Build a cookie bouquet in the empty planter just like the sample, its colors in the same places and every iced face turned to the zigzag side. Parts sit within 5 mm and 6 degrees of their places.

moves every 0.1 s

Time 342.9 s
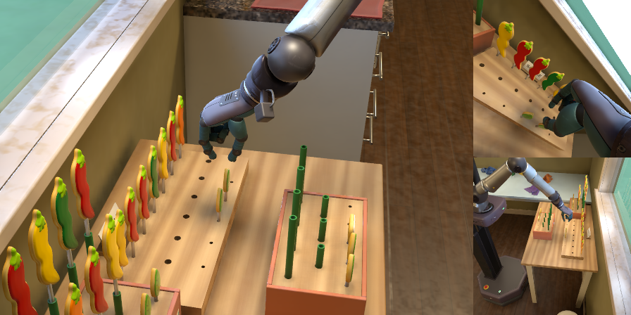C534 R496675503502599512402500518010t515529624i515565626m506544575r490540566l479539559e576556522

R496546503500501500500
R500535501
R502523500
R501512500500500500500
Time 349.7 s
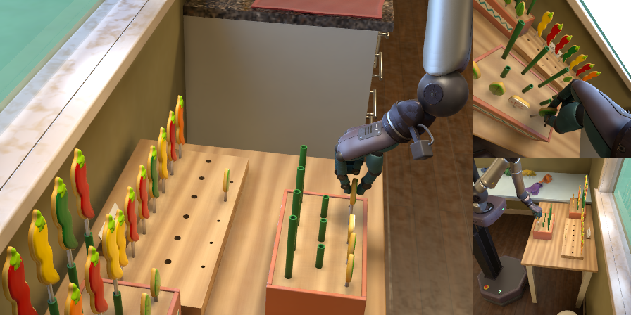C534 R554679486502599512402500518000t515535624i516555626m506544568r491541560l479540555e584545511

hold
hold
R501507501499501501500
R501514501499502501500
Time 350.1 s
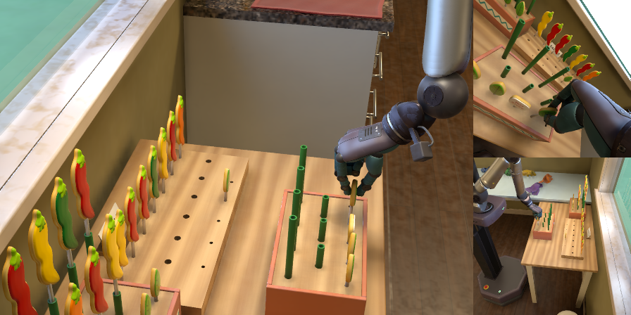C534 R554680486502599511402500518000t515535624i516555626m506544568r491541560l479540555e583546511

R502519501499503501500
R502520501500503501500
R502517501500502501500
R502513501
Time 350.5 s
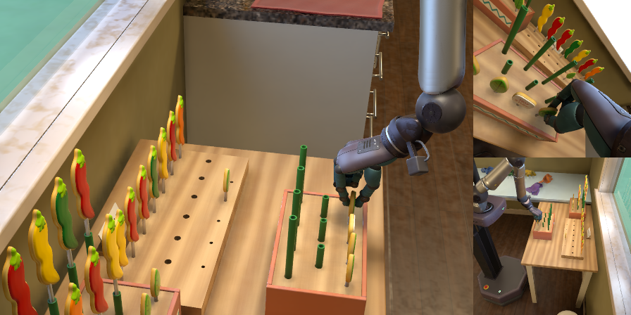C534 R554686486501599511402499521000t515535624i516555626m506544568r491541560l479540555e578552510

Rt502505498r499501499l500500499
hold
R501501500
hold
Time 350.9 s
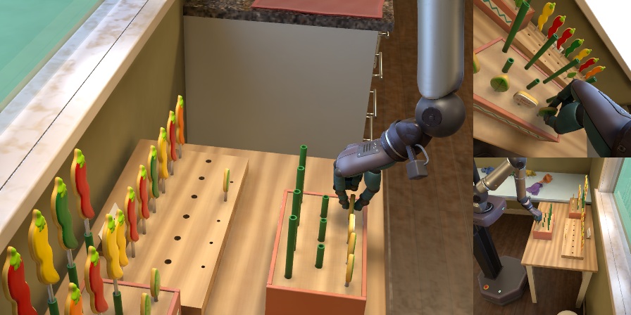C534 R554687486501599511402499521000t516535624i516555626m506544568r490541559l478540554e576554509

hold
hold
Rt500502499i500498499
Rt499500500i500499500
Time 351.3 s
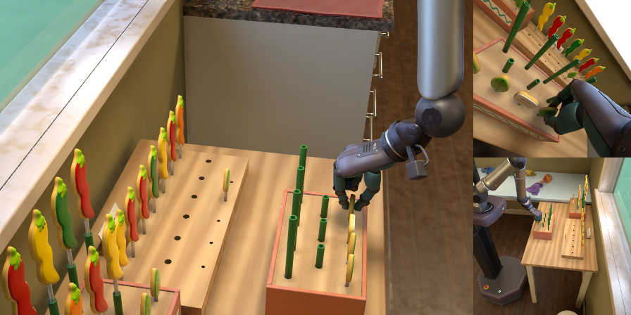C534 R554687486501599511402499521000t516535624i516555626m506544568r490541559l478540554e576554509

Rt500498500i500502500
Rt500496500i499504500
Rt500492500i499511499m500500502r500500502l500500501
Ri499509499l500500502
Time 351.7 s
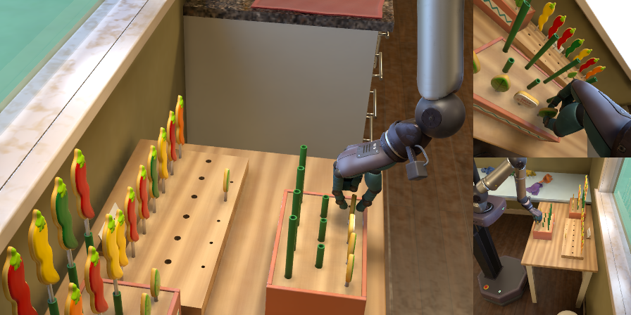C534 R554688486501599511402499521009t515529624i515562625m506544569r490541560l478540555e576555509

Rt500498501m500500502
Ri500501500m500500502r500500502l500500502
R501494501t500502500m500500502r500500502
R502484501m500500502r500500502l500500502
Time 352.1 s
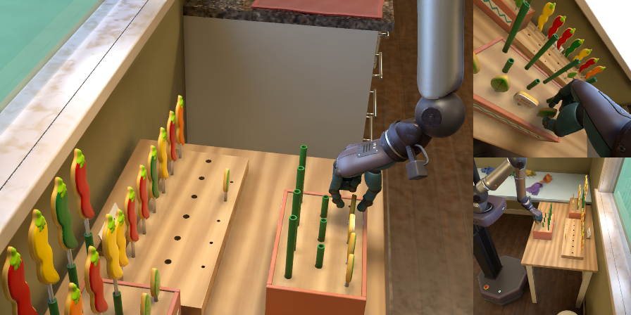C534 R554687486501599511402499521011t515529624i515565625m507544571r490541563l478540557e576554509

R501470501m500500502r500500502
R501456501m500500502r500500502l501500501
R497445503l501500501
R491439507m500500502r500499501
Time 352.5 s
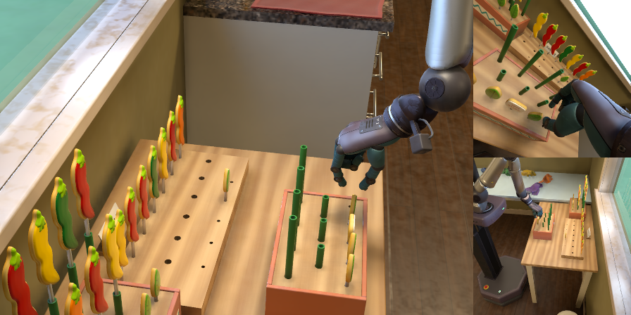C534 R554673486501599511402499521010t515529624i515565625m507544573r490541565l478540559e586543511

R480442513r500499501l500499501
R466453521
R454470528e520488519
R446488533l501500500e498503520
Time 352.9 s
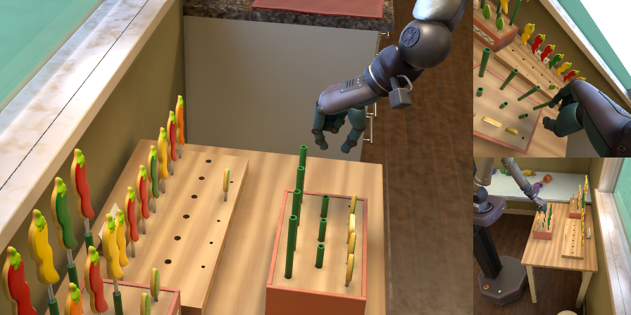C534 R543659493501599511402499521010t515529624i515565625m507544574r490540566l478539559e601532515

R442501535e482513520
R441508537500499499500
R441510537
R441511537
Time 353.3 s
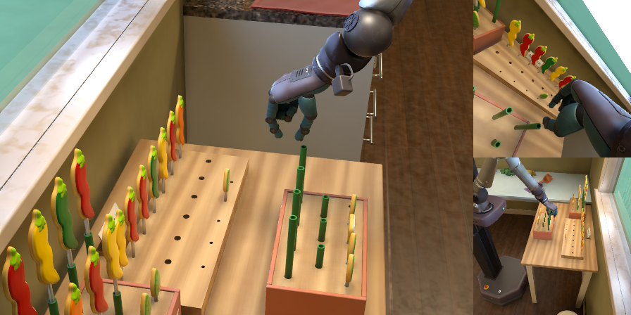C534 R524662504503599511402500520010t515529624i515565625m507544574r490540566l479539559e595537521

R442513537
R442517536
R447526533
R455538528
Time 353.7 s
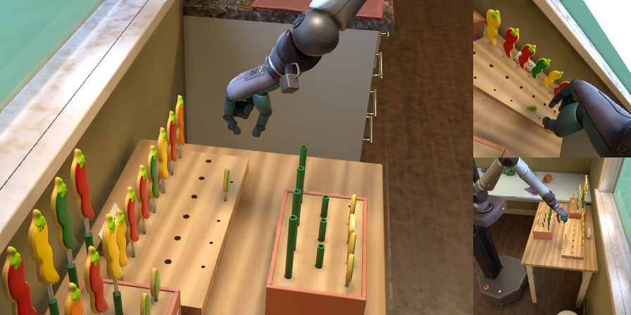C534 R505668515503599511402500520010t515529624i515565625m507544574r490540566l479539559e585546526

R468546521
R481548513
R492542506500499500500
R498533502
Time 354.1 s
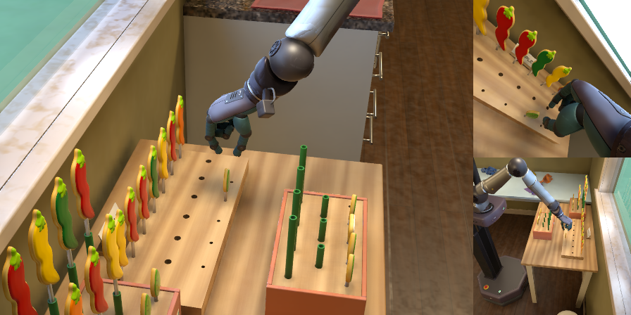C534 R499683520503599511402501520010t515529624i515565625m507544574r490540566l479539559e575559529

R500521500
R501511500
hold
hold
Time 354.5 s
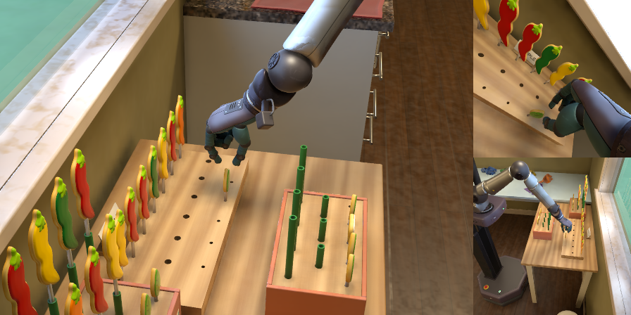C534 R499687520503599511402501519010t515529624i515565625m507544574r490540566l479539559e573563529

hold
R500507500501500501500
R499516500
R498524500
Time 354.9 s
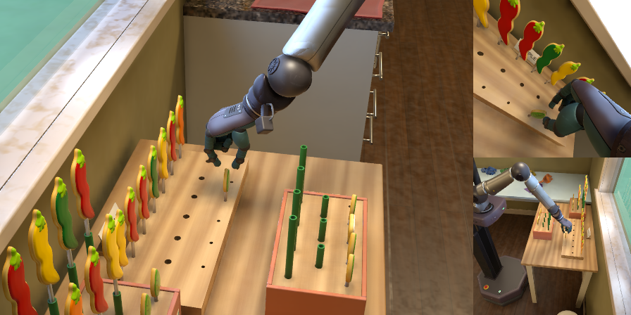C534 R498690520502599512402500519010t515529624i515565625m507544574r490540566l479539559e572564529

R499527501
R500522501e491521507
R501516501e494515506
hold
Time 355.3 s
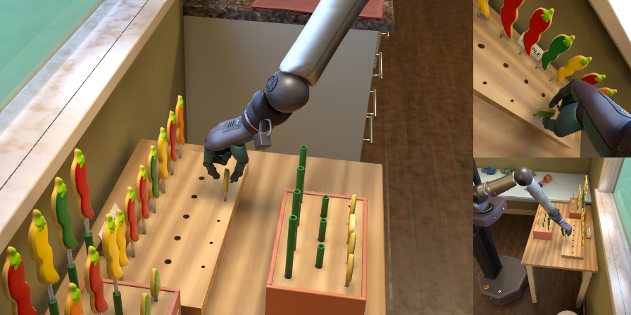C534 R498697520502599512402500519010t515529624i515565625m507544574r490540566l479539559e569571531

hold
hold
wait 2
Rt500504500i500496500
hold
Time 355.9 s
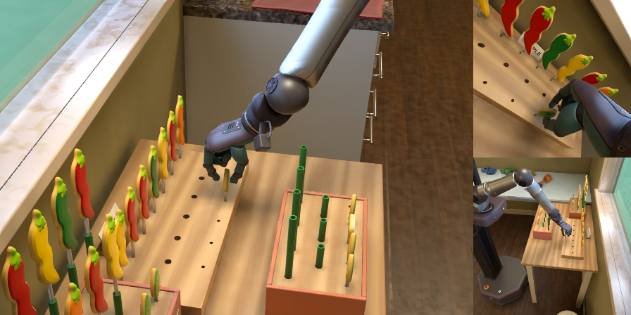C534 R498698520502599512402500519009t515530624i515564625m507544574r490540566l479539559e568572531

Rt499504500i500496500
Rt499504500i500496500
Rt500504500i501496500
Rt500504500i500495500
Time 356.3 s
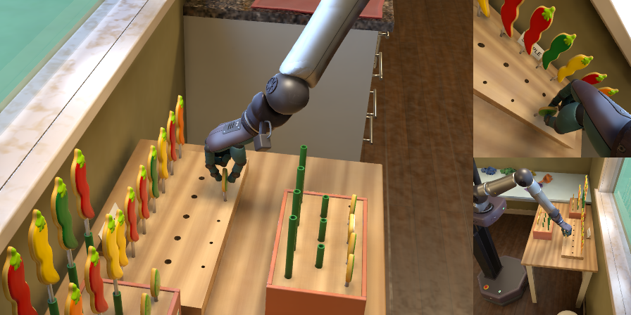C534 R498698520502599512402500519001t515535624i516559625m507544574r490540566l479539559e568572531

Rt500504500i500495500
Rt500501500i500499500
Rt501504498i501496498m500500498r500500499l500500499
Rm500500497r500500497l500500497
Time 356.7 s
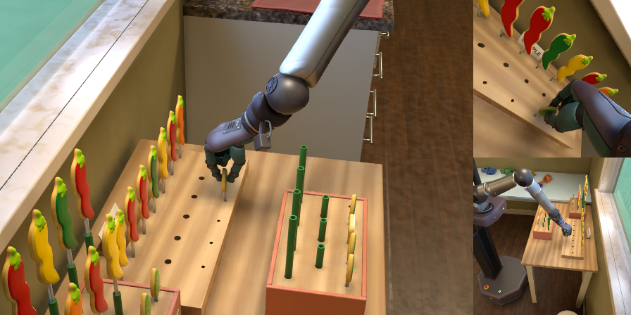C534 R498698520502599512402500519000t515536624i516557626m507544574r490540566l479539559e568572531

R501494500t501506498i501494498m500500497
R501484500m500500497r500500497l500500497
R501469500t500506499m500500497r500501497l500501498
R502455500m500500497
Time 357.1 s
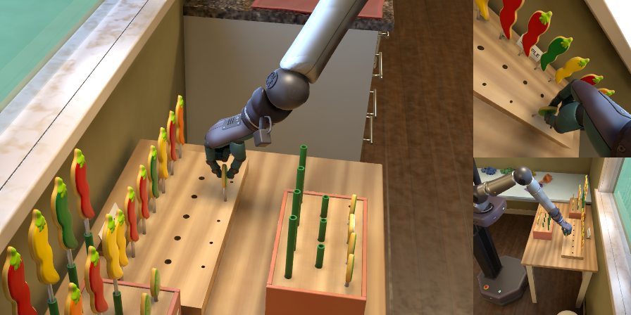C534 R497695520502599512402500519000t515537624i516556625m507544570r490540562l478539556e570569530

R504444499
R507435497
R513432494
R519431490500499500500
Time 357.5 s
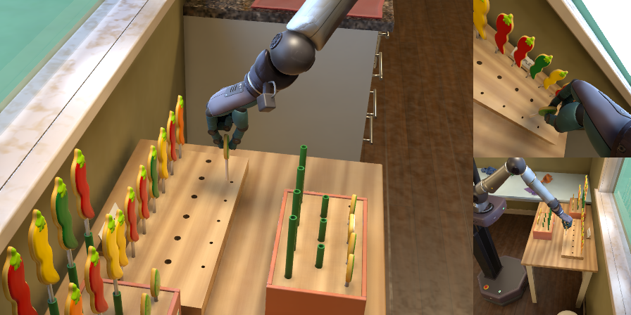C534 R499675519502599512402499519000t515537624i516557625m507544568r490541561l478540555e578554527

R527435485
R535440480
R543448475
R549454472
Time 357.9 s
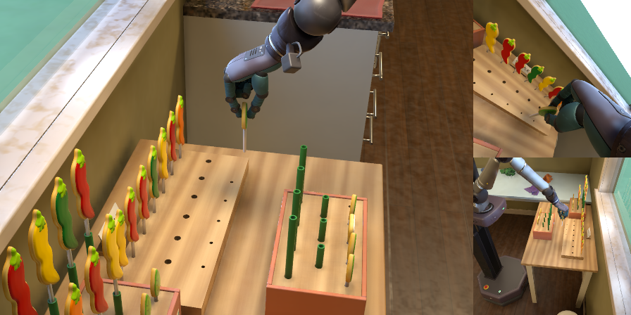C534 R506657514501599512402499519000t515537624i516557625m507544568r490541561l478540555e593539525

R554460470
R557463470
R560468471
R563472473500499499500
